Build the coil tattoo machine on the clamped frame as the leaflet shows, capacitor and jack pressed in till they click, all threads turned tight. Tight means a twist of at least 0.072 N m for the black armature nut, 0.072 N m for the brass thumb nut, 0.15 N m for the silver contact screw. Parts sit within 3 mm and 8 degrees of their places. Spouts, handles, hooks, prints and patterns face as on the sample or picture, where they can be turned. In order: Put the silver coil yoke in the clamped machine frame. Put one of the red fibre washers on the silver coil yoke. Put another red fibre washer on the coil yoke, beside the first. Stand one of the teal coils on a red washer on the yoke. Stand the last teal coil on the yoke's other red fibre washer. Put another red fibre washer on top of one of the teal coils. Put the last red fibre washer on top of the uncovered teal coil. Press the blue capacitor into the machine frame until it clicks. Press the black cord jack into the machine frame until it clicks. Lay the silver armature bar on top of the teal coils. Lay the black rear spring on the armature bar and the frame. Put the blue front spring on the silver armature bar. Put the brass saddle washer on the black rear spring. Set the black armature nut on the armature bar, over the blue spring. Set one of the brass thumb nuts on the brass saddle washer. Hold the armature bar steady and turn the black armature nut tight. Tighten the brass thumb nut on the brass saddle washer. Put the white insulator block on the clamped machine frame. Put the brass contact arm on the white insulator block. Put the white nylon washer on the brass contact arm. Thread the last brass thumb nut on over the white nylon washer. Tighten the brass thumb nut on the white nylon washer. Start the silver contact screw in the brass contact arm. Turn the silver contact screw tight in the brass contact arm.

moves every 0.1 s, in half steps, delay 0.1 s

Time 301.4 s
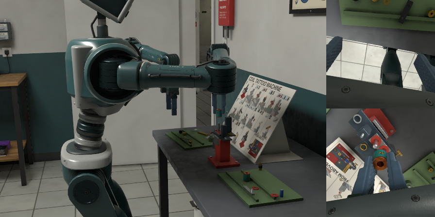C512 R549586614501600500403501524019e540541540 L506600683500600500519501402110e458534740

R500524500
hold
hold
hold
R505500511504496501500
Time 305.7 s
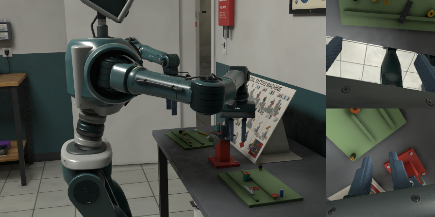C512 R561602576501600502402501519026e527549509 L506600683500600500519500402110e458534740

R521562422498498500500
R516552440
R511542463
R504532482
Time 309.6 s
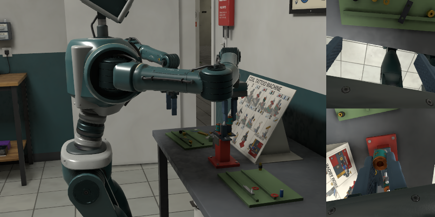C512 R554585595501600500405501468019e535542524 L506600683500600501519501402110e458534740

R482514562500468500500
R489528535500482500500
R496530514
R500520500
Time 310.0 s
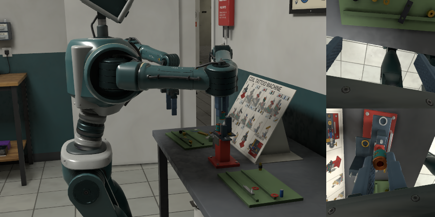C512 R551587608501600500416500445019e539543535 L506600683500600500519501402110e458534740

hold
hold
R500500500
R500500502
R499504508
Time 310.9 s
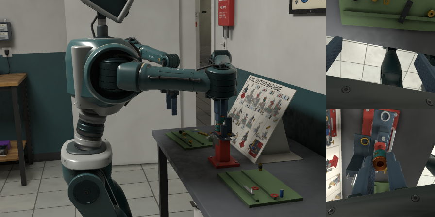C512 R550590611501600499417500444019e539545537 L506600683500600500519500402110e458534740

R500504500
R500508500
R500512500
R500516500
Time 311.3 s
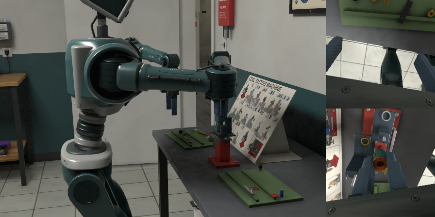C512 R550592611501600500417501444019e539545537 L506600683500600500519501402110e458534740

R500518500
R500520500
R500522500
R498522500
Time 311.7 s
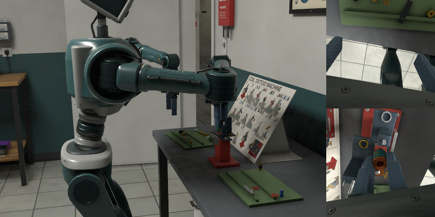C512 R550595611501600500417501444019e539547537 L506600683500600500519501402110e458534740

R500520500
R500514500
R500508500
hold
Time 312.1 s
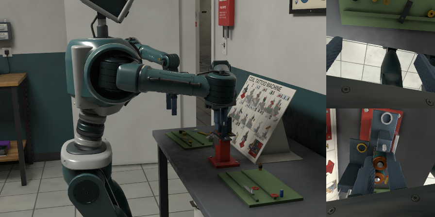C512 R550600611501600500417501444019e539549537 L506600683500600500519501402110e458534740

hold
R500502500500500502510
R500502500500500502507
hold
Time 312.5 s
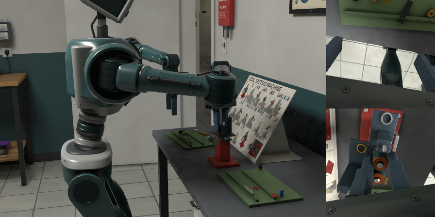C512 R551600611501600500417501444028e539549537 L506600683500600500519501402110e458534740

hold
R500486500
R500462500
R501434494500498498500
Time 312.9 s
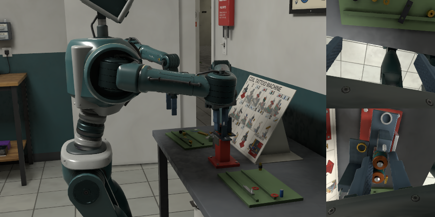C512 R550596611501600500417500444026e539548537 L506600683500600500519501402110e458534740

R504412484498496500500
R514434459498484500500
R522490424500464500500
R528536399500450500500
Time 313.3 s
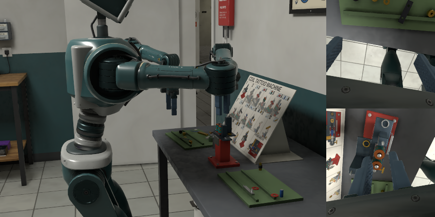C512 R552584605501600499422501437026e539542534 L506600683500600500519500402110e458534740

R529552393500448502500
R528554395500448502500
R528556397500450500500
R528556395500450500500
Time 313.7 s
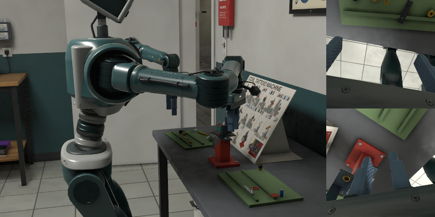C512 R558594583501600501451501413026e531546515 L506600683500600500519500402110e458534740

R528556395498448500500
R528554397498448500500
R526554399500450502500e454500449
R525550404500454502500
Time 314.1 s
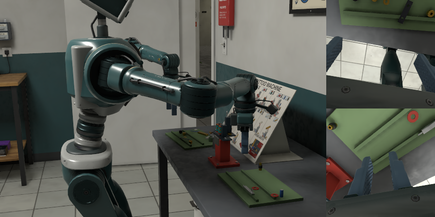C512 R564606560501600501486501401026e521549501 L506600683500600500519500402110e458534740

R523544416500460500500
R516538442500470500500
R509534467500482500500
R504526486
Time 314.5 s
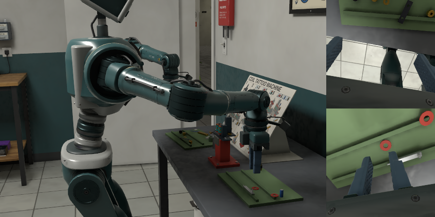C512 R568616544501600501512501401026e513550494 L506600683500600500519501402110e458534740

hold
hold
hold
R500500500500498500500
R500502500500498500505
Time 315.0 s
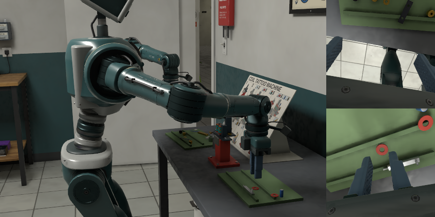C512 R568618544501600501513501401026e513550494 L506600683500600500519501402110e458534740

R498514498
R496528497
R496538497
R498540498
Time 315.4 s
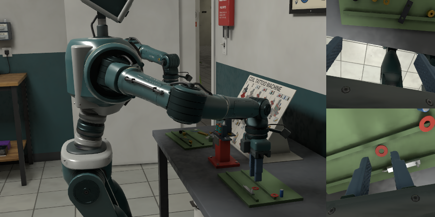C512 R568621543501600501514501401031e513551494 L506600683500600500519501402110e458534740

R500534500
R500522500
R500512500
hold
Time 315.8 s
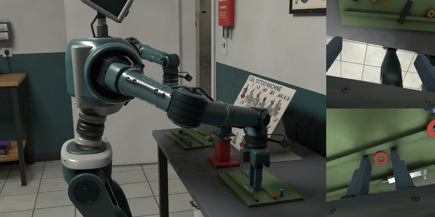C512 R568628543501600501514501401031e513553495 L506600683500600500519501402110e458534740

hold
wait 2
R500500500500500500487
hold
hold
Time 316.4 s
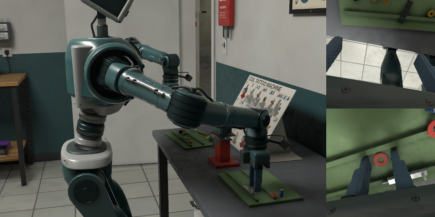C512 R568628543501600501514501401028e513553495 L506600683500600500519501402110e458534740

hold
hold
R500500500500500500495
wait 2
R499478504498502500500
R496454516498508500500
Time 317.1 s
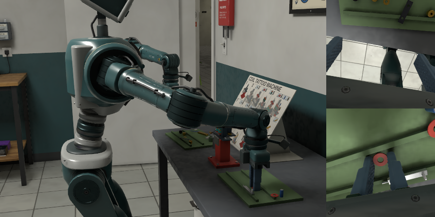C512 R568628543501600500513500401021e513553495 L506600683500600500519501402110e458534740

R490438545500524500500
R482436574500540500500
R478432590500548500500
R477432594500548500500e541486540
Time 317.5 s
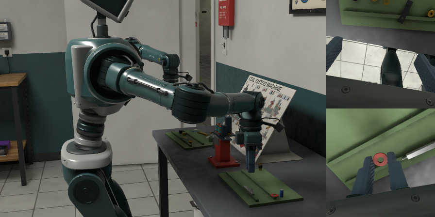C512 R565615554501600500493500400021e516551497 L506600683500600500519501402110e458534740

R477432594500550500500e544484546
R477432594500550500500e545482553
R477432594502548500500
R475434596502548500500
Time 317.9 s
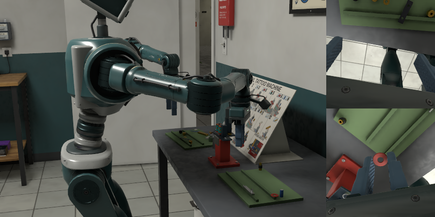C512 R560600574501600500458500409021e525548506 L506600683500600500519501402110e458534740

R475440598500550500500
R476450602500552500500
R473466607502558500500
R473484607502560500500
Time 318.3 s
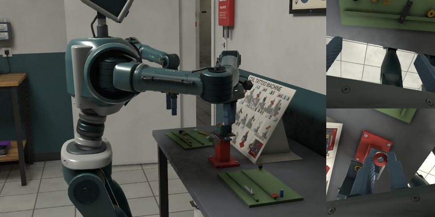C512 R555588596500600500429500430021e534544522 L506600683500600501519501402110e458534740

R475502594502554500500
R482516574500542500500
R490526541500524498500
R496530516
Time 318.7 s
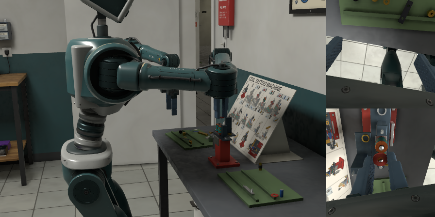C512 R550590614500600499408500460021e540545541 L506600683500600500519501402110e458534740

R500522502502500500500
hold
hold
hold
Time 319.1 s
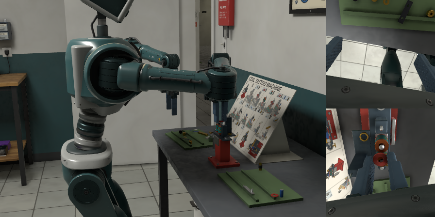C512 R550593615500600500408500460021e540547541 L506600683500600500519501402110e458534740

R495500507
R492502517
R494504513500502500500
hold
R500504500
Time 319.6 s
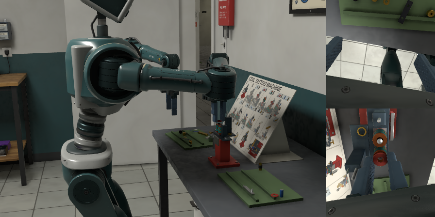C512 R549593617500600500408500460021e540547543 L506600683500600500519500402110e458534740

R500504500
R500508502
R500510500
R500508500
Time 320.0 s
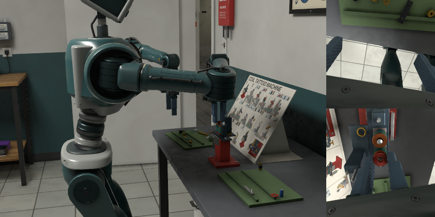C512 R549595617500600500408500461021e540548543 L506600683500600500519501402110e458534740

R500506500
hold
hold
hold
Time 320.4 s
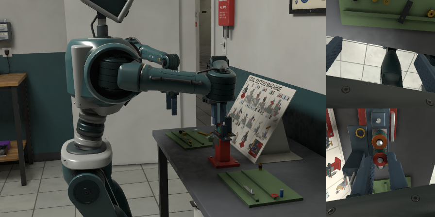C512 R549596617500600500408500461021e540548543 L506600683500600500519501402110e458534740

R500500500500500500510
R500500500500500500505
hold
hold
R500486498
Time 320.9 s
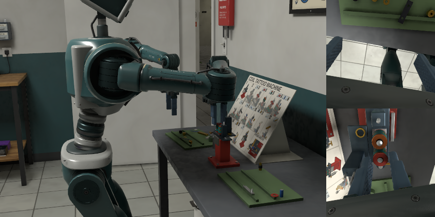C512 R549596617500600500408500461026e540548543 L506600683500600500519501402110e458534740

R503460496
R510452473504488501500
R523464434510470503500
R533484402513456506500
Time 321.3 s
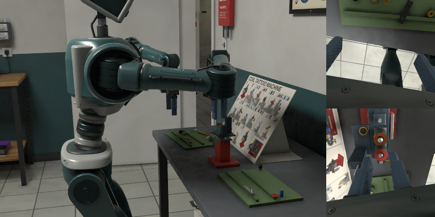C512 R550588613500600502411501455026e539545536 L506600683500600500519500402110e458534740

R537498388515450508500
R538512386515450510500
R535522388513450512500
R535532388511450512500
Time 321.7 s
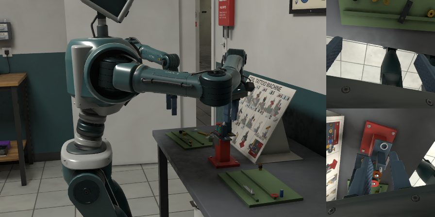C512 R557588593493599511428503430026e533547519 L506600683500600500519500402110e458534740

R533542389508452513500
R533546391508452515500
R533548391508452515500
R531548389508452515500
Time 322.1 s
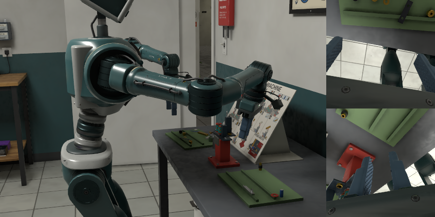C512 R564596570480597514456504410026e525550507 L506600683500600500519500402110e458534740

R531548391508454513500
R533546393508454513500
R533546393508452515500
R532544399508456513500
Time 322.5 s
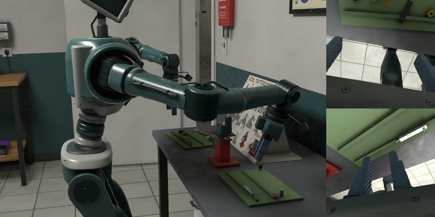C512 R571606546466593511487507401026e524552505 L506600683500600500519501402110e458534740

R525538417507464511500
R513524449503478506500
R506508483
R502500498
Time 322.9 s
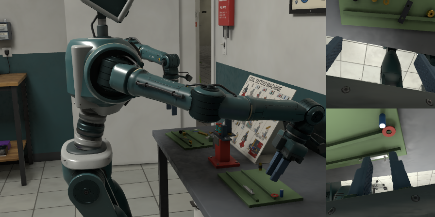C512 R576614528456590506511512401026e527554511 L506600683500600500519501402110e458534740

hold
hold
R502504498498508488505
R504508497495516475500
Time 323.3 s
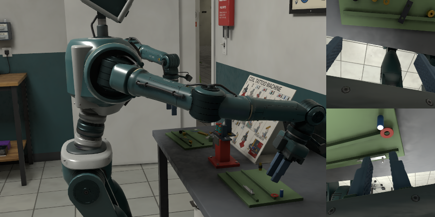C512 R576614528456590505512512401026e527554511 L506600683500600500519501402110e458534740

R505512495493526465500
R507514495489532458500
R507514493489530458500
R507510493489526464500
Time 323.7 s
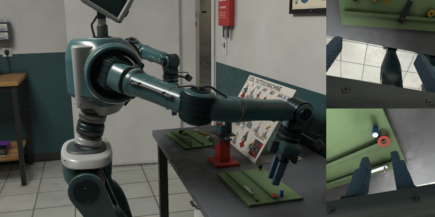C512 R578616527483598505494504400031e516553497 L506600683500600500519501402110e458534740

R505506495492520473500
R504504497494514481500
hold
hold
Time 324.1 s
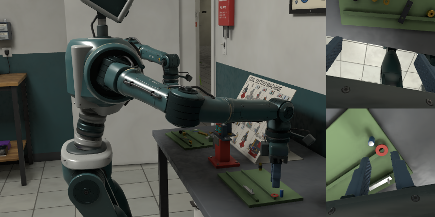C512 R578618526500600501482501402031e512553493 L506600683500600500519500402110e458534740

R500502500500500500500
hold
R498504500
R498518498
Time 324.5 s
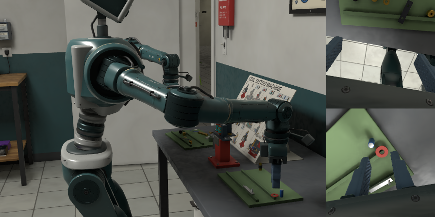C512 R579618526502600500481501402031e511553493 L506600683500600500519501402110e458534740

R496536497502500502500
R498540498
R498534500
R500518502
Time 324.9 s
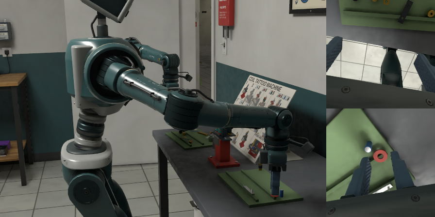C512 R578624525501600501481501402031e512555493 L506600683500600500519501402110e458534740

hold
hold
R500502500
R500504500
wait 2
R502504500500500500487
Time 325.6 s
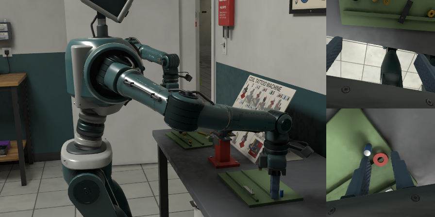C512 R578626525501600501481501402031e511555494 L506600683500600500519500402110e458534740

hold
hold
R500504500
hold
R500504500500500500495
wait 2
R497482506500502500500
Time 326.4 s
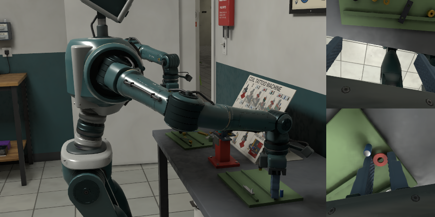C512 R578626525501600501481501402021e512555494 L506600683500600500519501402110e458534740

R494458515500506500500
R486442547498518500500
R475442577498532500500
R469442595500538500500
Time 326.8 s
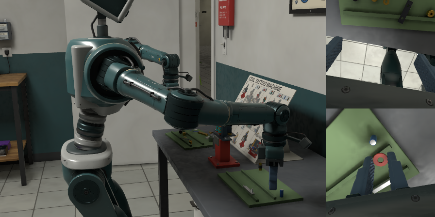C512 R576619530501600501475501403021e512553493 L506600683500600500519501402110e458534740

R467442596500540500500
R467442596500540500500
R467440596500542500500
R467442596500542500500
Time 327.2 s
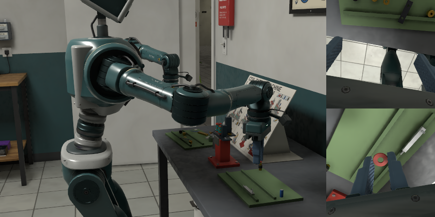C512 R570606550501600500449501414021e516552497 L506600683500600500519501402110e458534740

R467442596500540500500
R467444598500540500500e544486550
R467448598500540500500
R466456602500542500500
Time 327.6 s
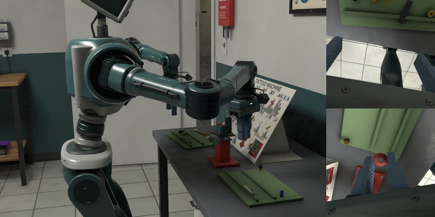C512 R563594571501600500426501432021e525550507 L506600683499600501519501402110e458534740

R464466606502544500500e544482577
R463480608502546500500e540474578
R464492606502546500500
R469506593500540500500
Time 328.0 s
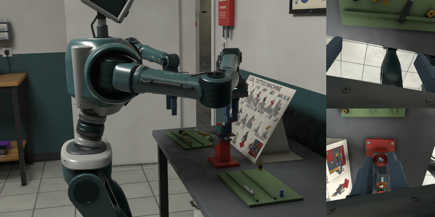C512 R555587593501600500409500459021e535546523 L506600683500600501519501402110e458534740

R476518571500530498500
R486528541502516498500
R494532513502506500500
R500522500
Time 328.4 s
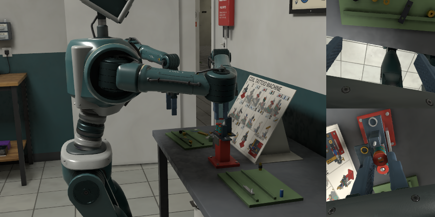C512 R550590609501600499402501479021e539547536 L506600683500600500519501402110e458534740

hold
R500500500
hold
R500500500
R503502506
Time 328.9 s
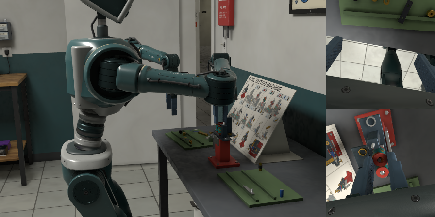C512 R550593609501600500402501480021e538549536 L506600683500600500519501402110e458534740

R504504513
R503506510
R502508502502500500500
R500510500
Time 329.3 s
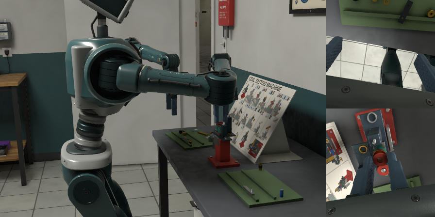C512 R550593611501600500402501480021e539549538 L506600683500600500519500402110e458534740

R500510500
R500510500
R500508500
hold
